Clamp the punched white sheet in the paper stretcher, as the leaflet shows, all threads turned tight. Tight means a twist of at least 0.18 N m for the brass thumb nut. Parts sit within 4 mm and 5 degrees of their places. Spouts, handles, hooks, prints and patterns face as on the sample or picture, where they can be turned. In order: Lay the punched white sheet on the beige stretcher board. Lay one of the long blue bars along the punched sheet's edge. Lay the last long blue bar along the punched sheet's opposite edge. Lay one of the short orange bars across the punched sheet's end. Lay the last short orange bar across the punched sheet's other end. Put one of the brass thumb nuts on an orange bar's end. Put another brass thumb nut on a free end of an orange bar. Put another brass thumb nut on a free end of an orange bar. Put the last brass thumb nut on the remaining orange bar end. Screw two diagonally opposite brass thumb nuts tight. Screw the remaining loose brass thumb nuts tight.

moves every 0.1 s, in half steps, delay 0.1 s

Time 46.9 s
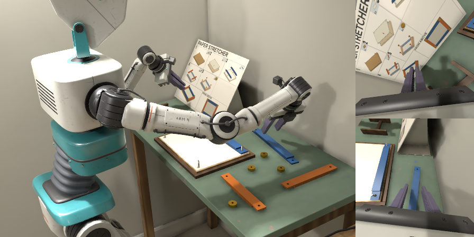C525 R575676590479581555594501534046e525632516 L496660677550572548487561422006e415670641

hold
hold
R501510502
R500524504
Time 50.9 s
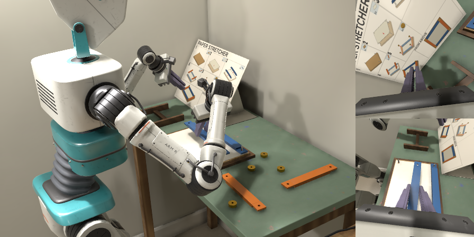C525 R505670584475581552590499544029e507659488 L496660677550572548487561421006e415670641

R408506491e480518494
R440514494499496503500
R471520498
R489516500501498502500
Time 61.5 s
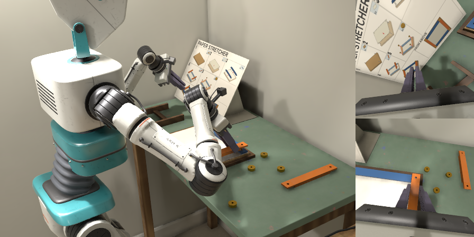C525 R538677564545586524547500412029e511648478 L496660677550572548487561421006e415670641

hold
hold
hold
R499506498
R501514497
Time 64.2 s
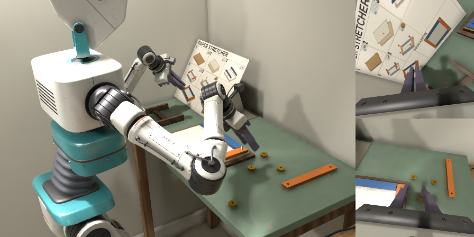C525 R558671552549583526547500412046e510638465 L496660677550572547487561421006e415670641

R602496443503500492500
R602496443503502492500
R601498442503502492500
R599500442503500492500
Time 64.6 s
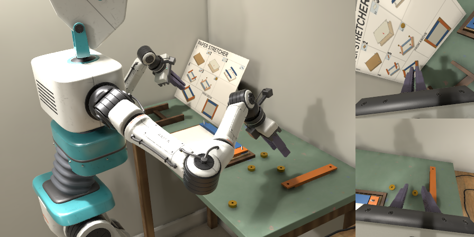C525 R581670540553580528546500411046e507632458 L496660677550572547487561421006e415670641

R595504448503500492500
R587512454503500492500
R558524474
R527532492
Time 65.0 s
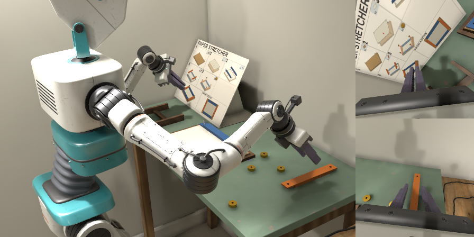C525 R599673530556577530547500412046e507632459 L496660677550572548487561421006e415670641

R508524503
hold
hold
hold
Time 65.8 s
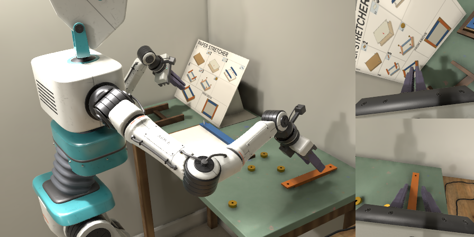C525 R601680531557576530546500411046e507636461 L496660677550572548487561421006e415670641

R504534505
R503528503
R501516502
hold
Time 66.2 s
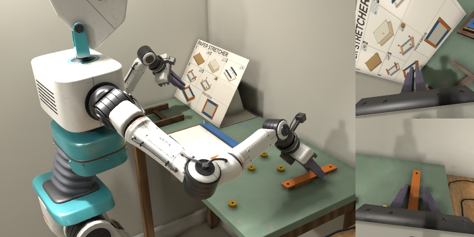C525 R602686532557577530546500411046e507638462 L496660677550572548487561421006e415670641

hold
R500498500500500500460
R502500499500500500460
R502500499500500500460
hold
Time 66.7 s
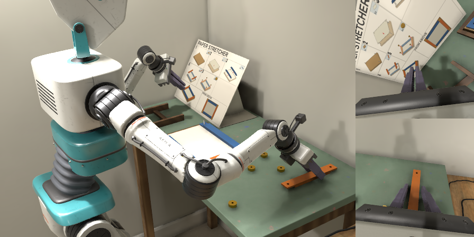C525 R602686532557577530546500411030e507638462 L496660677550572548487561421006e415670641

R498498501500500500471
hold
R500500500
hold
hold
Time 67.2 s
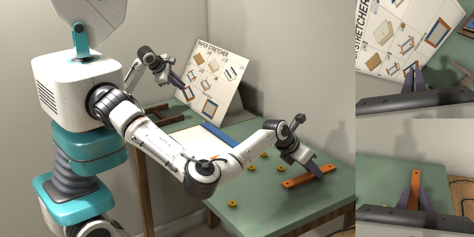C525 R601686532557577530546500411029e507638462 L496660677550572548487561421006e415670641

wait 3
R500478500
R500456500
R494436505
R481430517
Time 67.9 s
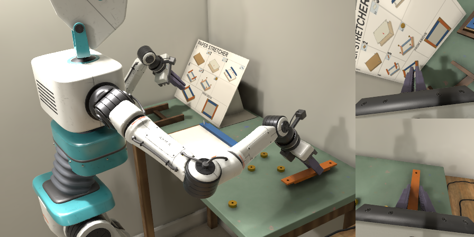C525 R601680532557577530546500411029e508636462 L496660677550572548487561421006e415670641

R456448539
R433476561
R417494574
R413500579
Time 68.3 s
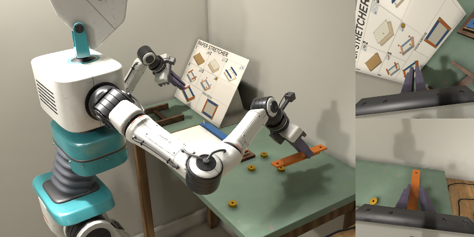C525 R590670542557576529546500411029e509636463 L496660677550572548487561421006e415670641

R412500581
R410500582
R409500580
R411500580
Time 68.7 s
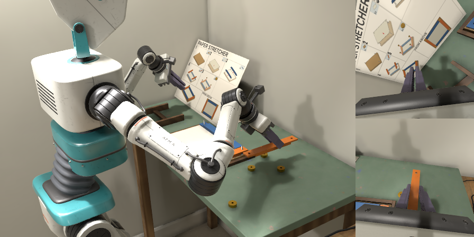C525 R570670560558576529546500411029e512644473 L496660677550572548487561422006e415670641

R411502580
R410502582500498500500e516526580
R410500582e529496579
R409500580501498502500e536472580
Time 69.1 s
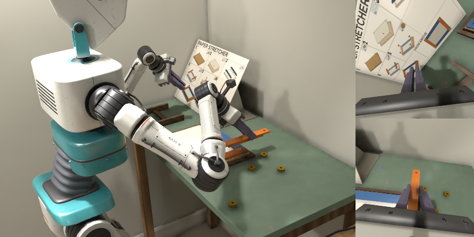C525 R549670578558576530546500411029e516648491 L496660677550572548487561422006e415670641

R411500580e536462589
R411500580e532454600
R409502580e523448610
R409502580e514442614
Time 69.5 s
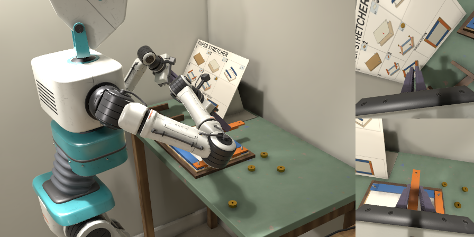C525 R529670595557576530546500411029e523639513 L496660677550572548487561422006e415670641

R409500580e504436617
R412500577e491432616
R422504570e481434603
R436510557e479442580
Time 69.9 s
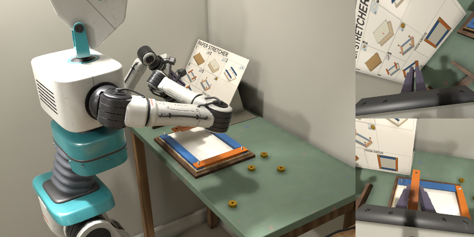C525 R510670612558576530546500411029e520624539 L496660677550572548487561422006e415670641

R462522532501498502500e486460546
R486528513e495474518
R497518503
R498506501
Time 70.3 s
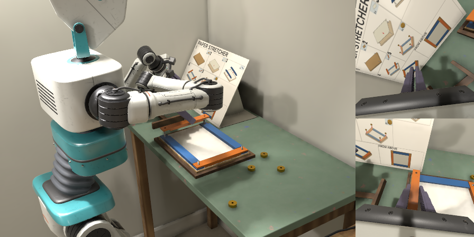C525 R503675619557576530547500412029e518618546 L496660677550572548487561422006e415670641

R499502498
hold
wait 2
R499500498
R498502496e501486502
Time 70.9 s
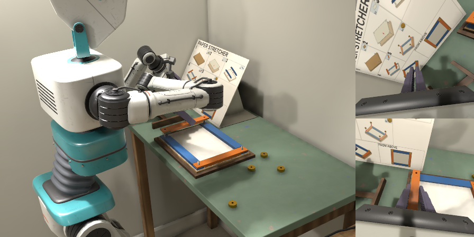C525 R502675619557576531547500412029e518618545 L496660677550572548487561421006e415670641

R498504495e501484502
R499506498e501486502
R500510500e499492503
R500508500e497500503
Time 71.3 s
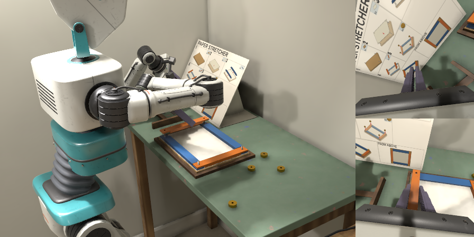C525 R502676618557576531547500412029e518615546 L496660677550572548487561421006e415670641

R500508500e497502503
hold
hold
hold
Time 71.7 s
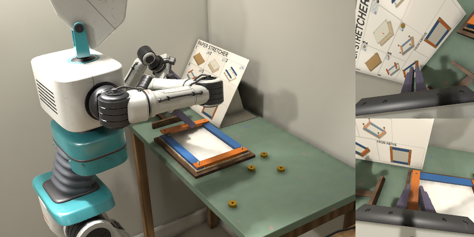C525 R502677618556577530547500412029e518615546 L496660677550572548487561421006e415670641

R498508501
R499516503
R499518503
R498516501
hold
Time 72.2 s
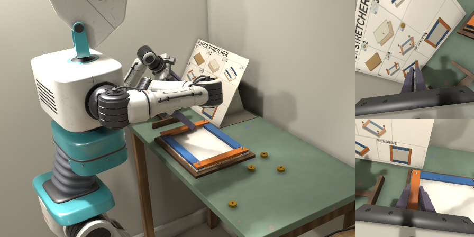C525 R502680618558576531547500412029e517617547 L496660677550572548487561422006e415670641

hold
R498504501
R498500501
hold
R497502503
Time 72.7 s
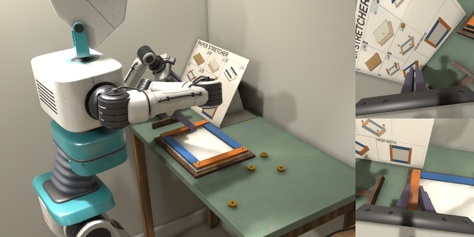C525 R502680618557576530547500412029e518617547 L496660677550572548487561421006e415670641

R497504503
R499508503
hold
hold
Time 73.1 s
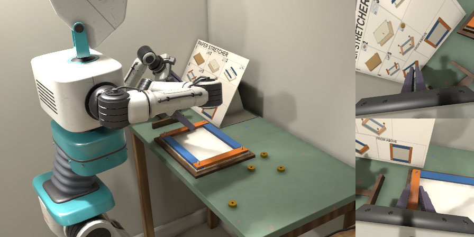C525 R502681618556577530547500412029e518617547 L496660677550572548487561422006e415670641

hold
hold
hold
R499500503502500499513
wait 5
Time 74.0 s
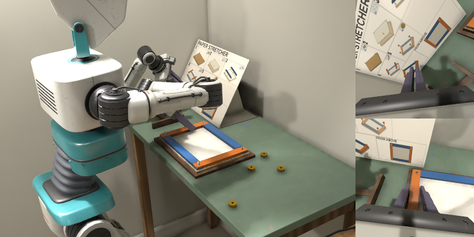C525 R501681619556577531547500412042e517617547 L496660677550572548487561421006e415670641

hold
hold
R500480500
R503460497
R518450486
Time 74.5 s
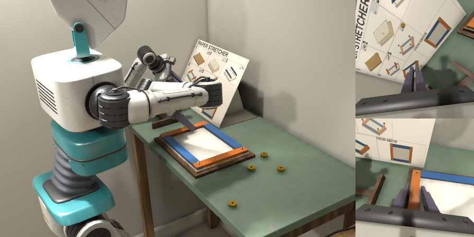C525 R502678618557576531547501412042e518615546 L496660677550572548487561421006e415670641

R536452468
R559468447500502500500
R578490430
R586498424498502501500
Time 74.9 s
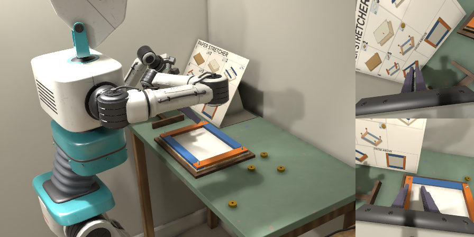C525 R512670610557576531547501412042e525611531 L496660677550572547487561421006e415670641

R587500421e522488387
R586500422499504498500e515484386
R587500421
R588498423500502500500
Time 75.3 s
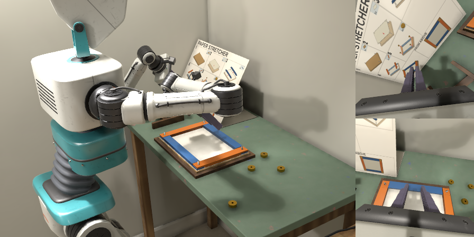C525 R531670593557576529545500411042e529609504 L496661677550572547487561421006e415670641

R586498422
R586500422500502500500
R586502424500504500500e473496407
R584506427e472496423
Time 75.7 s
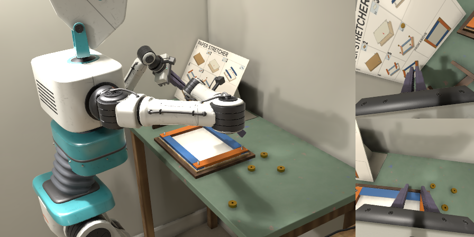C525 R551670576557577529544501410042e524608480 L496660677550572547487561421006e415670641

R576512435e473500440
R553524461499502498500
R527530488
R509522500
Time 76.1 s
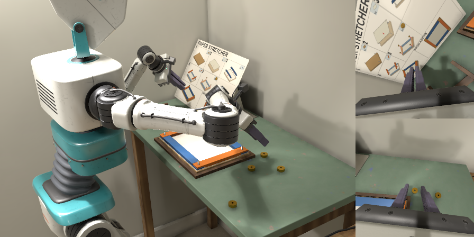C525 R565674565558577528543500410042e521609472 L496660677550572548487561422006e415670641

hold
R498500501500500500500
hold
R501502502
R503510501
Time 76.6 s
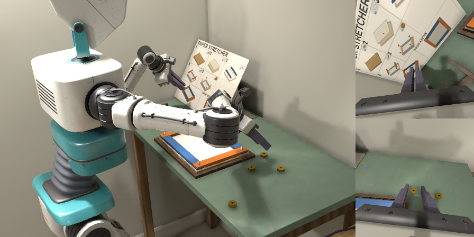C525 R565676565558577527543500410042e521610473 L496660677550572548487561421006e415670641

R503522503
R506534504
R508538503
R508534503
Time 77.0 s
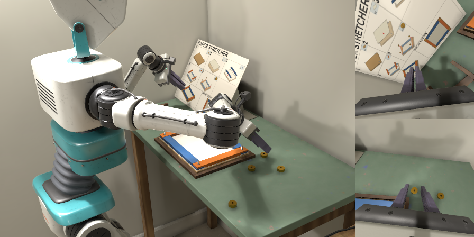C525 R567681565558577527543500410042e522612474 L496660677550572548487561421006e415670641

R506526504
R501516502
R500504500500498500500
hold
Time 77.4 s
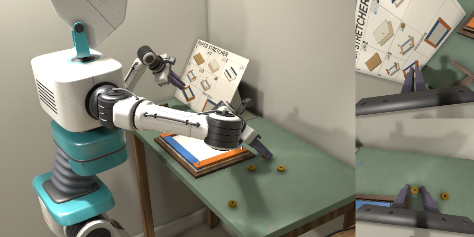C525 R567686566558577528543500410042e522614475 L496660677550572548487561421006e415670641

R502500499500500500460
R500500500500500500460
R500500500500500500460
R500500500500500500466
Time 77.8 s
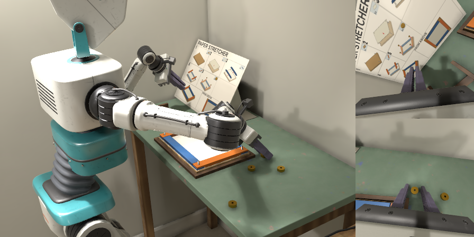C525 R567686566558577528544500410026e522614475 L496660677550572548487561421006e415670641

hold
hold
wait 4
R500480500
R500458500
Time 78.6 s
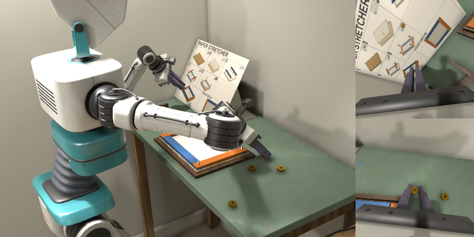C525 R567684566558577528544500410025e522613475 L496660677550572548487561421006e415670641

R496438506e500472496
R486430517500496500500
R467448543500490500500
R445474568500484500500
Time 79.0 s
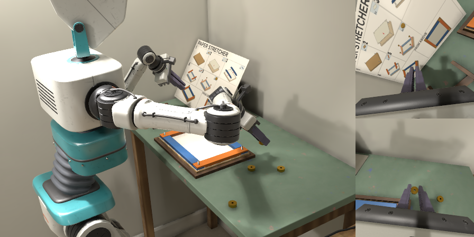C525 R564671571557577530547500412025e522608476 L496660677550572548487561422006e415670640

R433490585500480500500e524496559
R425496593500478500500e523496571
R424500595500476500500e521500576
R424500595501476502500e517502576
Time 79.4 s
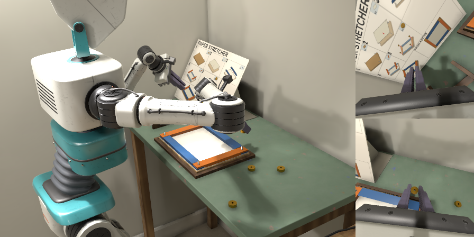C525 R548670590551577539561500420025e527608491 L496661677550572548487561422006e415670640

R424500595501476502500e513500582
R424500594502476499500e506498587
R424500594502476499500
R425500593500478500500
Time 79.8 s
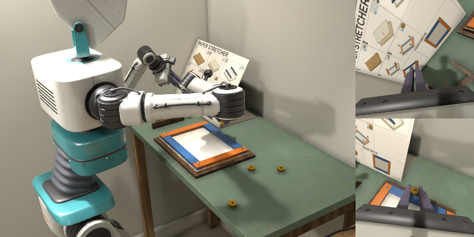C525 R530670611543577547574500433025e529608510 L496661677550572548487561422006e415670641

R430502584501480502500
R441504573503482501500e490502566
R461514546502488499500
R481520522500494500500
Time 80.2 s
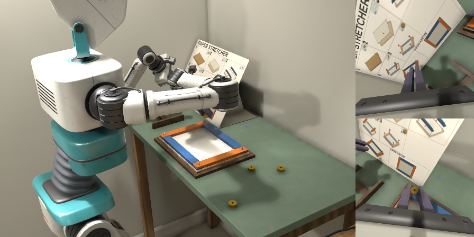C525 R518672626537577552582500442025e527609525 L496660677550572548487561421006e415670641

R493516508
hold
hold
hold
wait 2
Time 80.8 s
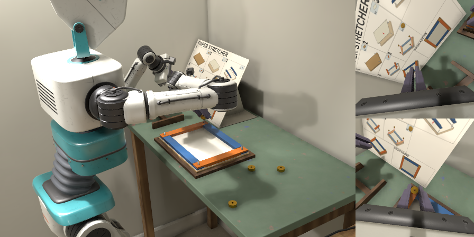C525 R517674627536577553582500443025e527610526 L496660677550572548487561421006e415670641

R502500499
R501502497
R501504497
R499506498
R500508500
R500508500
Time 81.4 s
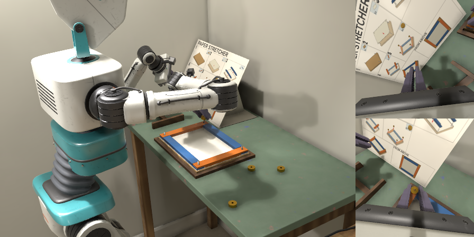C525 R517675627536577553582500443025e527611525 L496660677550572548487561421006e415670641

R500510500
R500508500
R500508500
hold
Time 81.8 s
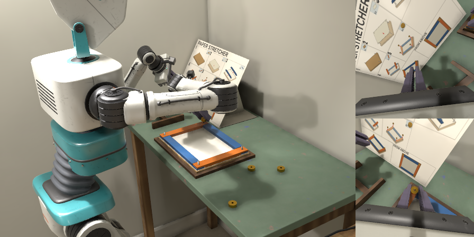C525 R517677627536577553582500443025e527612526 L496660677550572548487561421006e415670641

hold
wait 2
R502500499500500500513
hold
hold
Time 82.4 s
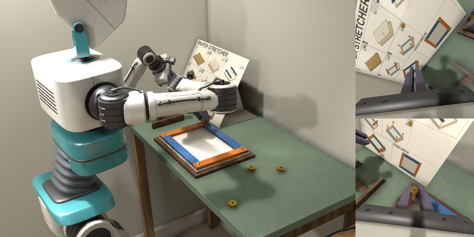C525 R517677627536577553582500443025e527612526 L496660677550572548487561421006e415670641

hold
hold
hold
R498480501
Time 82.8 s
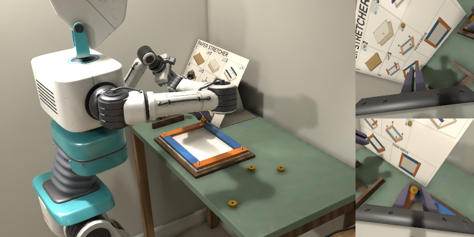C525 R517677627536577553582500443038e527612525 L496660677550572548487561421006e415670641

R502462495500500500504
R521464464500502500500
R542478433500506500500e515484425
R557490413500508500500e509486404
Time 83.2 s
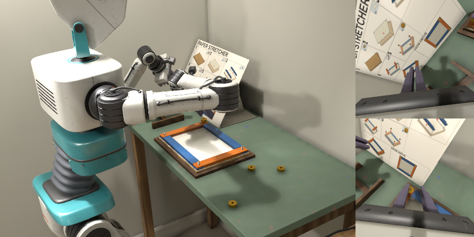C525 R522670619537577552581500442042e528608517 L496660677550572547487561421006e415670641

R563498401500508500500e502492392
R564500399500508500500e494496384
R564500399500510500500e485500388
R564500399500510500500e475498391
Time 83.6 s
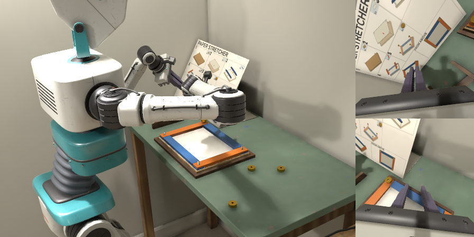C525 R536670597541576550577501436042e527607492 L496660677550572547487561421006e415670641

R563500397498508501500e467498397
R566500398498508501500e459500400
R566500398499510498500e453500405
R566500398499510498500
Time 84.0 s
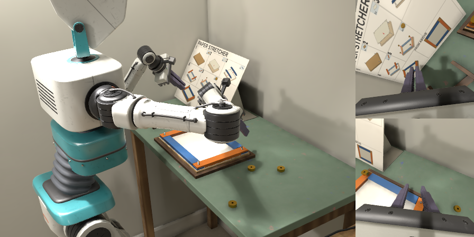C525 R551670575544576547573500431042e519607469 L496660677550572547487561421006e415670640

R564498399500508500500
R564498399500508500500
R564500399498510501500
R564506403498510501500
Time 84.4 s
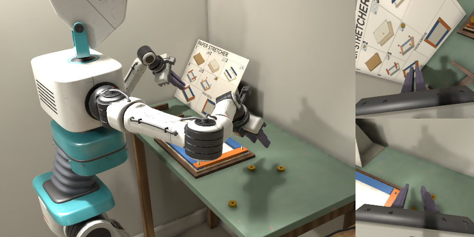C525 R565669552547577544568500427042e507608453 L496660677550572547487561421006e415670641

R558514415500508500500
R541526449
R522532481499502498500
R508522499
